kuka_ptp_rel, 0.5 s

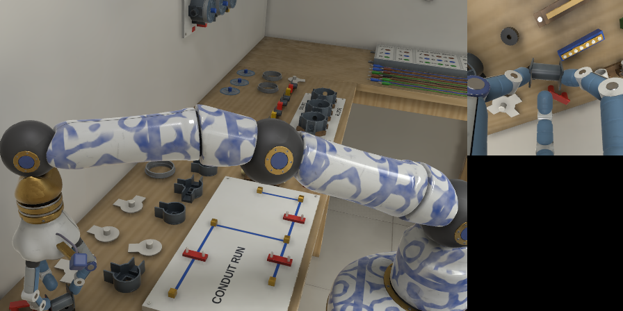R joints -22 63 14 30 -13 87 -4, 641 271 90, 0 -1 -100, 84 55 0, 28, tips 0 -26 146, 21 16 146, -12 7 141. Torso joints 490. Base. Camera 238 736 655, 23 -84 -49, -96 -29 5

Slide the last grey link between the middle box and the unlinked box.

PTP_REL {A1 1.11, A2 -15.24, A3 0.77, A4 23.17, A5 1.46, A6 -7.49, A7 4.03}
GRIP(12.7)
SET_index({index_x 0.9, index_y -1.0, index_z -0.2})
